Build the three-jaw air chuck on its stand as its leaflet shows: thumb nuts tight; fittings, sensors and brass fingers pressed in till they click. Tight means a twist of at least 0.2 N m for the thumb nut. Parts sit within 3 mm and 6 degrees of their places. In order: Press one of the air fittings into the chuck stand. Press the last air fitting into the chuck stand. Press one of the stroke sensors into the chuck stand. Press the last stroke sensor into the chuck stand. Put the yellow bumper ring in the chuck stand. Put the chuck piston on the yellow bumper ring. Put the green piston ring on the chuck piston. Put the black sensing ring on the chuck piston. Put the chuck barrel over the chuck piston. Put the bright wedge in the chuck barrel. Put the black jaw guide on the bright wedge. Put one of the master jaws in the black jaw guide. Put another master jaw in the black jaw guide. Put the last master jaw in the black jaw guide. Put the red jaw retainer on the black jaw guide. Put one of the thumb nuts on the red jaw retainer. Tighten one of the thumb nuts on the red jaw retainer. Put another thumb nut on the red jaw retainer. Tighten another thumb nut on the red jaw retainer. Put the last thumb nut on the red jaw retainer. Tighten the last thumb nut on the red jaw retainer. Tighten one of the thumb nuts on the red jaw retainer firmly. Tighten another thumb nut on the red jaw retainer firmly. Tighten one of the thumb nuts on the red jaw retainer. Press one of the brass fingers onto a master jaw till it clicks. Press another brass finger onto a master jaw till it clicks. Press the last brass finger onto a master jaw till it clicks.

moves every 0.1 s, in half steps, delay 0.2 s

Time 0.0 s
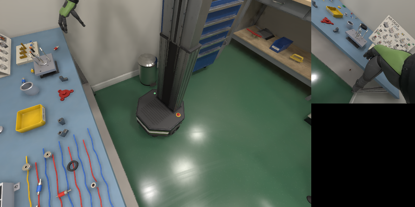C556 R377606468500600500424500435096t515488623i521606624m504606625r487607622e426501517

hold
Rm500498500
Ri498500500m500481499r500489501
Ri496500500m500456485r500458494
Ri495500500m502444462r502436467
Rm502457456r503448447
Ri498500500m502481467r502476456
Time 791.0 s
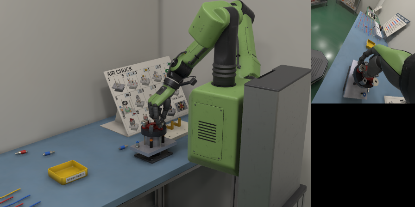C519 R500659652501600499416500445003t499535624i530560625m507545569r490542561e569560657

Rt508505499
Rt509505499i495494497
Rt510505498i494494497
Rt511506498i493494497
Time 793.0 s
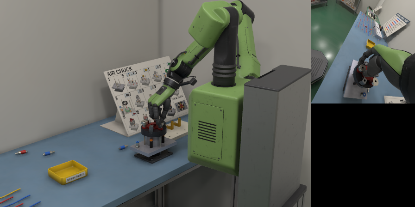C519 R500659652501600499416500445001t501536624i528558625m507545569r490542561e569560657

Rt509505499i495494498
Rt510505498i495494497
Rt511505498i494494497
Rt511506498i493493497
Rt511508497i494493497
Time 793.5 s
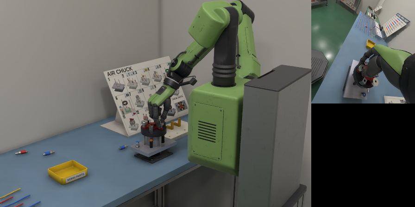C519 R500659652501600499416500445005t504533624i525561626m507545569r490542561e569560657

Rt510509497i495492497
hold
Rt502499500i497501500
Rt501496500i499504500
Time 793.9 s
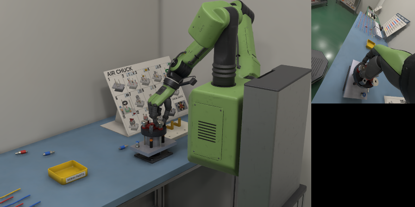C519 R500659652501600499416500445010t512530624i518564626m507545569r490542561e569560657

Rt500495500i500504500
Rt496497500i504502500
Rt490501500i510499500
Rt485505500i513495500
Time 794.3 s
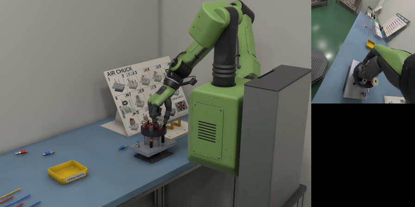C519 R500659652501600499416500445014t514527624i515568626m507545569r490542561e569560657

Rt487508500i512493500
Rt494508500i505492500
Rt502510499i499491499
Rt507510498i494489497
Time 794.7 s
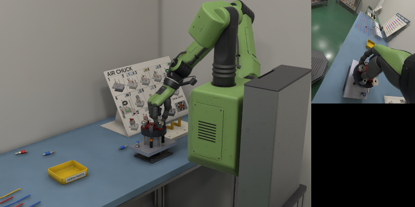C519 R500659652501600499416500445010t501530624i529564626m507545569r490542561e569560657

Rt509507500
Rt508505500i495494498
Rt508505499i495494498
Rt510505498i495494497
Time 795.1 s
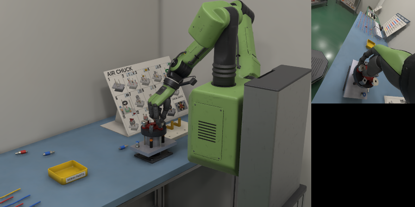C519 R500659652501600499416500445001t501536624i528558626m507545569r490542561e569560657

Rt511505498i495494497
Rt511506498i494494497
Rt511507498i494493497
Rt510508497i494492497
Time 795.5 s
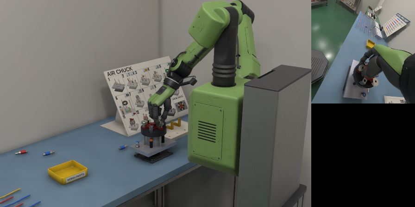C519 R500659652501600499416500445006t505532624i524562626m507545569r490542561e569560657

Rt509509497i496491497
Rt503499500i496500500
Rt501497500i498503500
Rt500495500i499504500
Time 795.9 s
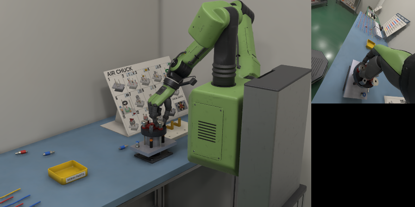C519 R500659652501600499416500445010t513530624i517564626m507545569r490542561e569560657

Rt498497500i502503500
Rt492499500i508501500
Rt487504500i513496500
Rt486507500i514493500
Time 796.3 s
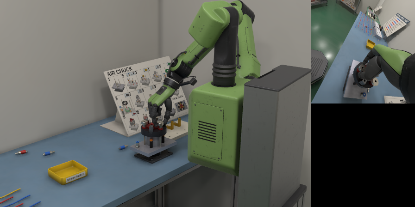C519 R500659652501600499416500445016t514526624i515568626m507545569r490542561e569560657

Rt492508500i508492500
Rt500509499i501492499
Rt505510499i495490498
Rt508510498i494490497
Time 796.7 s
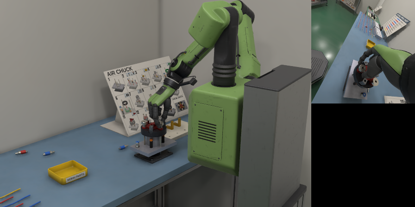C519 R500659652501600499416500445008t500531625i530563626m507545569r490542561e569560657

Rt508506500i495493498
Rt508505499
Rt509505499i495494498
Rt510505498i495494497
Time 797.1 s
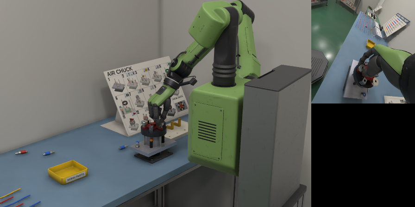C519 R500659652501600499416500445002t502535624i527559626m507545569r490542561e569560657

Rt511506498i494494497
Rt511507498i494493497
Rt511508497i494492497
Rt510509497i495491497
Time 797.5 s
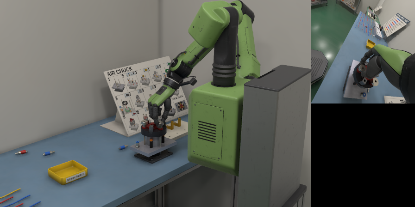C519 R500659652501600499416500445007t506532624i523562626m507545569r490542561e569560657

hold
Rt503498500i498502500
Rt501495500i499504500
Rt499495500i500504500
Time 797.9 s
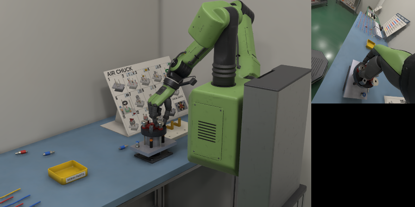C519 R500659652501600499416500445010t514530624i516565626m507545569r490542561e569560657

Rt494498500i505502500
Rt489502500i511498500
Rt486506500i514494500
Rt489508500i511492500
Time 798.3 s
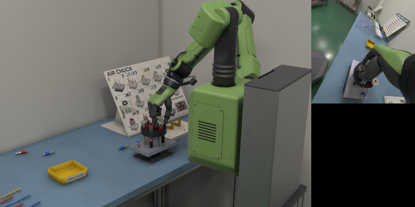C519 R500659652501600499416500445016t511526624i518568626m507545569r490542561e569560657

Rt496509499i504492499
Rt503510499i497491498
Rt508510499i494490497
Rt509506500i495493498
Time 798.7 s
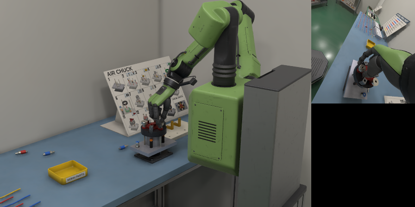C519 R500659652501600499416500445002t500535624i530559625m507545569r490542561e569560657

Ri495494498
Rt508505499i495494498
Rt509505499i495494498
Rt510506498i494494497
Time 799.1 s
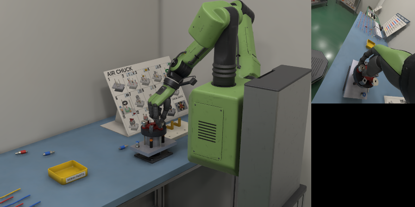C519 R500659652501600499416500445003t503535624i526560626m507545569r490542561e569560657

Rt511506498i494494497
Rt511507497i494493497
Rt511508497i495492497
Ri496491497
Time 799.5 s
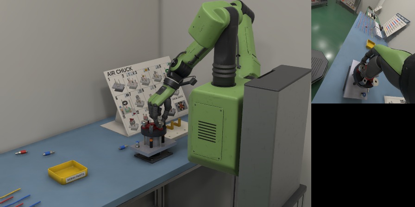C519 R500659652501600499416500445008t507531624i521563626m507545569r490542561e569560657

Rt504499500i497500500
Rt501497500i499503500
Rt500495500i500504500
Rt497497500i503503500
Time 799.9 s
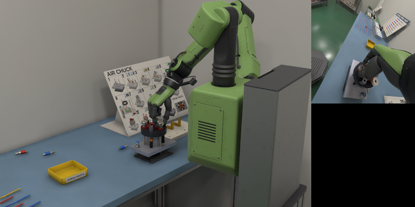C519 R500659652501600499416500445011t514529624i515565626m507545569r490542561e569560657

Rt491500500i509500500
Rt486505500i513496500
Rt486508500i513493500
Rt493508500i507492500
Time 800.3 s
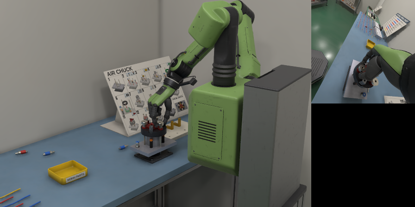C519 R500659652501600499416500445016t509526624i521568626m507545569r490542561e569560657

Rt501509499i500491499
Rt506510499i494489498
R500502500t508510498i494490497
Rt508506500i495493498
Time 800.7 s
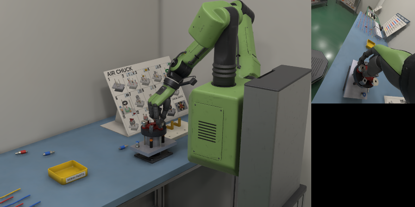C519 R500659652501600499416500445001t501536624i529558626m507545569r490542561e569560657

R500500500t509505499i496494497
Rt510505499i495494497
Rt510505498i494494497
Rt511506498i494494497
Rt511506498i493493497
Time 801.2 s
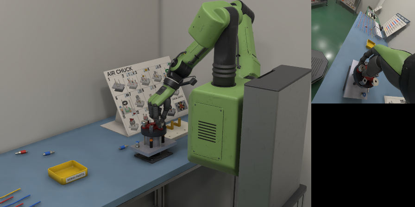C519 R500659652501600499416500445004t503534624i526560626m507545569r490542561e569560657

Rt511508497i494492497
Rt510509497i495491497
hold
Rt502498500i499502500
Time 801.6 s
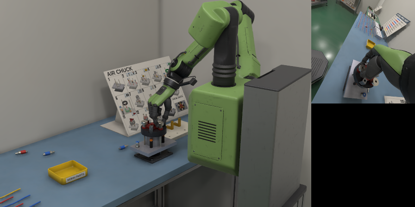C519 R500659652501600499416500445009t510530624i518564626m507545569r490542561e569560657

Rt500495500i500505500
Rt498495500i502504500
Rt493498500i506501500
Rt488503500i512497500
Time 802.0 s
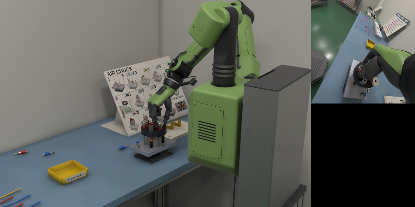C519 R500659652501600499416500445013t514528624i515567626m507545569r490542561e569560657

Rt485507500i513493500
Rt490508500i510492500
Rt498509499i503492499
Rt504510499i496491498
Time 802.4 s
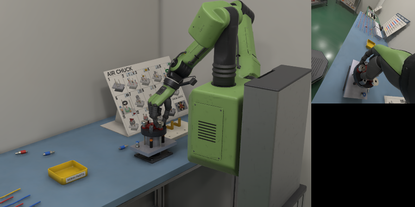C519 R500659652501600499416500445012t503528624i527566626m507545569r490542561e569560657

Rt508510499i494490498
Rt509506500i495493499
Ri495494498
Rt509505499
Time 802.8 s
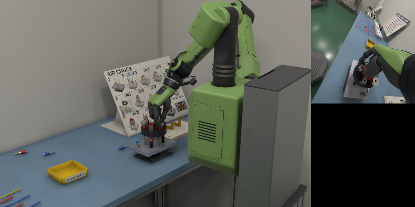C519 R500659652501600499416500445001t501536624i528558625m507545569r490542561e569560657

Rt509505498i494494497
Rt510506498i494494497
Rt511507497i494493497
Rt510508497i494493497
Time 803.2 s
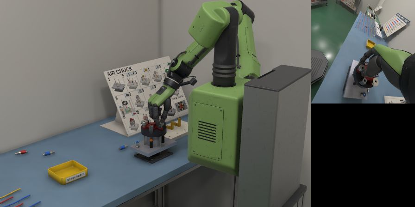C519 R500659652501600499416500445006t504533624i524561626m507545569r490542561e569560657

Rt509509497i495491497
Rt508509497i497491497
Rt503499500i498501500
Rt501496500i499504500
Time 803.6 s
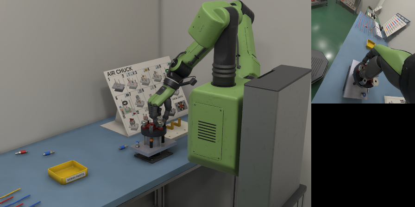C519 R500659652501600499416500445010t513530624i516564626m507545569r490542561e569561657

Rt500495500i500504500
Rt496497500i504503500
Rt490501500i510499500
Rt485506500i513495500
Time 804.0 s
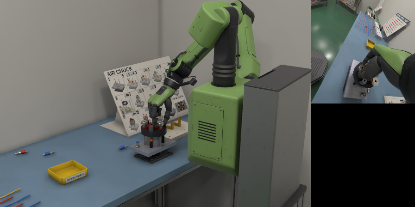C519 R500659652501600499416500445014t514527624i515567626m507545569r490542561e569560657

Rt487508500i512493500
Rt494508499i505492499
Rt502509499i499491498
Rt507510499i494489498
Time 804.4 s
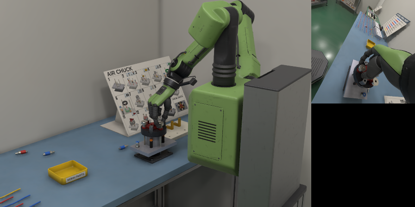C519 R500659652501600499416500445010t501530624i529564626m507545569r490542561e569560657

Rt509507500i495492498
hold
Rt509505499i496494497
Ri495494497
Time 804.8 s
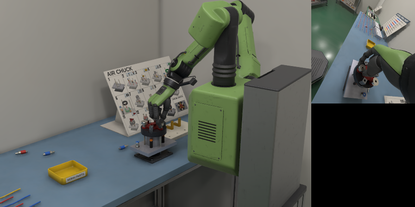C519 R500659652501600499416500445001t501536624i528559626m507545569r490542561e569560657

Rt510505498i493495497
Rt511506498i493494498
Rt511507497i493493497
Rt511508497i495492497
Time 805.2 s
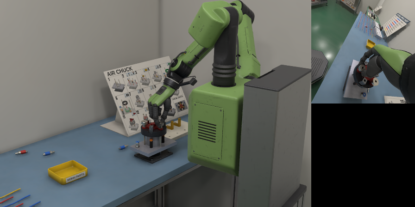C519 R500659652501600499416500445005t504533624i525561626m507545569r490542561e569560657

Rt509509497
Rt503499500i497500500
Rt501497500i498503500
Rt500495500i499504500
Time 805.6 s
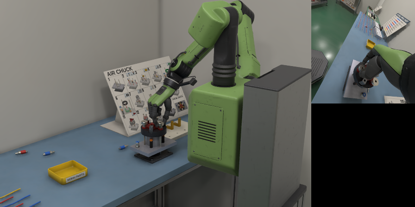C519 R500659652501600499416500445010t513530624i517564626m507545569r490542561e569560657

Rt498496500i502503500
Rt493499500i508501500
Rt487504500i513496500
Rt486508500i514493500
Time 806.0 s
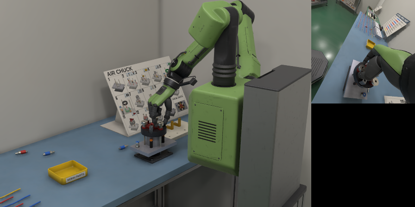C519 R500659652501600499416500445016t514526624i515568626m507545569r490542561e569560657

Rt491508500i508492500
Rt500509500i501492499
Rt505510499i495490498
Rt508510498i494490497
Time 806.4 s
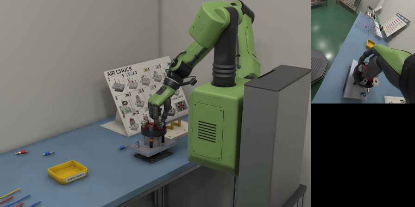C519 R500659652501600499416500445007t500532624i531563626m507545569r490542561e569560657

Rt508506499i495493498
Rt508505499i495494498
R500500500t509505499i495494498
Rt510505498i495494497
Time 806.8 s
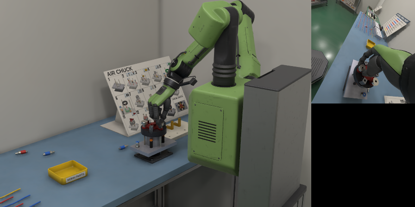C519 R500659652501600499416500445002t502536624i527559626m507545569r490542561e569560657

Rt511506498i494494497
Rt511507498i494493497
Rt511508498i494492497
Ri495491497
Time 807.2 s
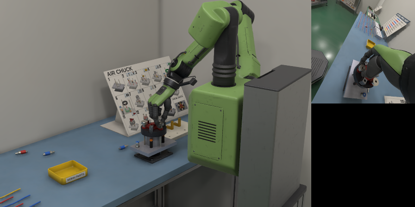C519 R500659652501600499416500445007t506532624i522563626m507545569r490542561e569560657

Rt508510497
Rt503498499i498501500
Rt501495499i500504500
Rt499495500i501504500
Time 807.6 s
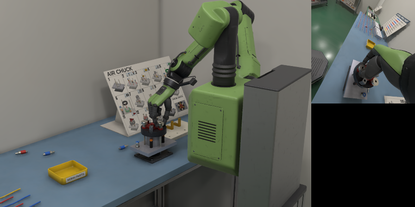C519 R500659652501600499416500445010t514530624i515565626m507545569r490542561e569560657

Rt494498500i505502500
Rt488502500i510498500
Rt485507500i513494500
Rt489508500i511492500
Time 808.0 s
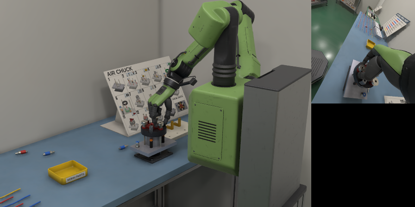C519 R500659652501600499416500445017t513525624i517568626m507545569r490542561e569560657

Rt496509500i504492499
Rt503510499i498491498
Rt508510499i494490498
Rt509506499i495493498
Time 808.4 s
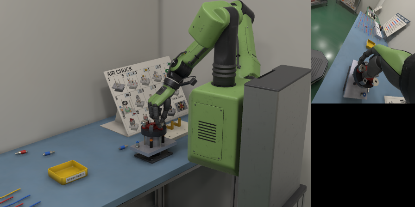C519 R500659652501600499416500445005t499533624i530561626m507545569r490542561e569560657

hold
R500502500t508505499i495494497
Rt510505499i495494497
Rt511505498i494494497
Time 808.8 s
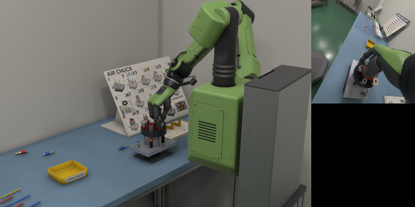C519 R500659652501600499416500445002t502535624i527559626m507545569r490542561e569560657

Rt512506498i494494497
Ri493493497
Rt510508497
Rt508509497i496491497
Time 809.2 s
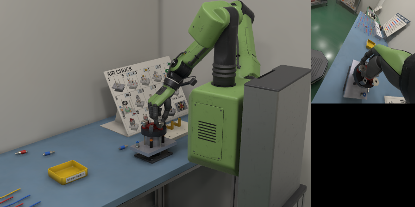C519 R500659652501600499416500445007t507532624i523563626m507545569r490542561e569561657

Rt503499500i497500500
Rt502496500i499503500
Rt500495500i500504500
Rt497497500i503503500
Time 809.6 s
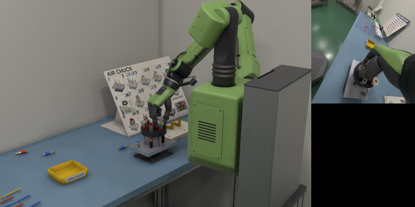C519 R500659652501600499416500445010t514530624i515565625m507545569r490542561e569561657

Rt491500500i509500500
Rt486505500i513496500
Rt486507500i513493500
Rt493508500i507492500
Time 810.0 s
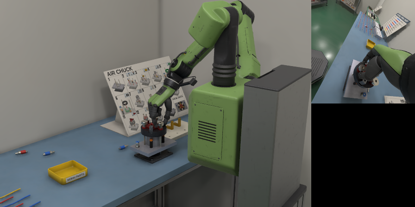C519 R500659652501600499416500445016t511526624i518569626m507545569r490542561e569561657

Rt501509499i500491499
Rt506511499i495489498
Rt508510498i494490497
Rt508506499i495494498
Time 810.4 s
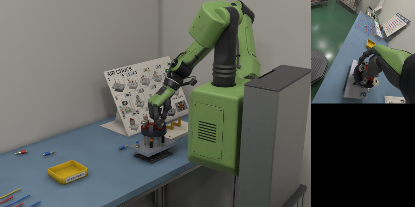C519 R500659652501600499416500445002t500535624i530559625m507545569r490542561e569561657

Rt508505499i495494498
Rt509505499i495494498
Rt510505498i494494497
Rt511506498i494494497
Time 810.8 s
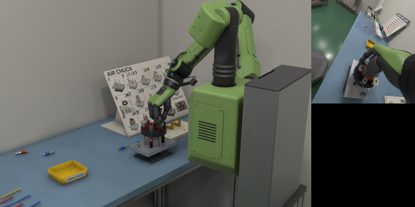C519 R500659652501600499416500445003t503534624i527559626m507545569r490542561e569561657

Rt511507498i494493497
Ri494492497
Rt508509497i495491497
Rt507510497
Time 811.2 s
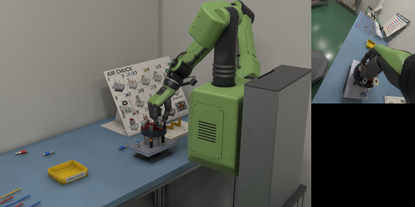C519 R500659652501600499416500445008t509531624i521563626m507545569r490542561e569561657

Rt502498499i498502500
Rt501495500i500505500
Rt499495500i502504500
Rt493498500i506501500
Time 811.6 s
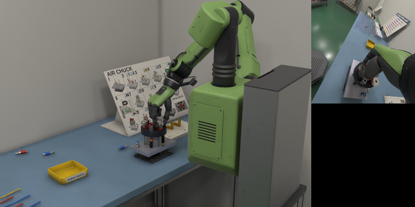C519 R500659652501600499416500445012t514529624i515566626m507545569r490542561e569561657

Rt488503500i512497500
Rt485507500i513494500
Rt490508500i509492500
Rt498509499i502492499
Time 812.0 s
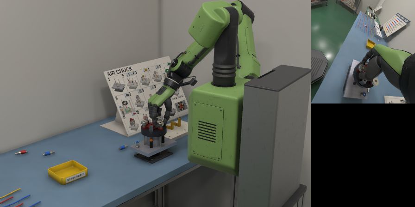C519 R500659652501600499416500445015t508526624i521568626m507545569r490542561e569561657

Rt504510499i497490498
Rt507510498i494490497
Rt508506500i495493498
Rt508505499
